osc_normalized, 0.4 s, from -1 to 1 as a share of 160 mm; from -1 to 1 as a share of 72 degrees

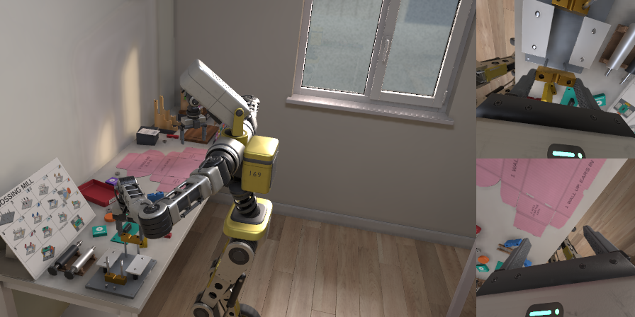R 330 -370 231, -1 0 -100, -71 -70 1, 104. L 339 293 123, 0 -1 -100, 100 1 0, 74. Base. Camera -282 1430 1072, 19 -88 -44, -97 -24 6

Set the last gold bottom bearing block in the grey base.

[0.000, 0.000, 0.000, 0.000, 0.000, 0.000, -0.88, 0.001, 0.001, -0.048, 0.000, 0.000, 0.000, -0.12, 0.000, 0.000, 0.000]
